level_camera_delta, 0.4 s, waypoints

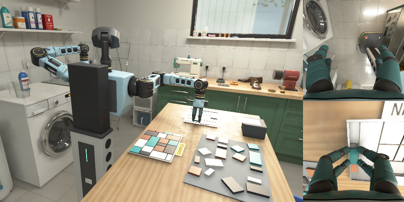R 299 488 1097, -4 99 -9, 34 10 93, 15, tips 18 -15 130, 19 16 130, -19 16 130, -19 -15 130. L -503 322 1451, -1 100 -1, 93 1 -36, 112, tips 19 66 131, 19 -66 131, -19 -66 131, -19 66 131. Base. Camera 522, 1 32 95, 100 -3 0

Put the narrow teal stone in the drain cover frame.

R497506502500501500485t500513494i500478490m500479491r500520491 L500500500500500500500 B500500500
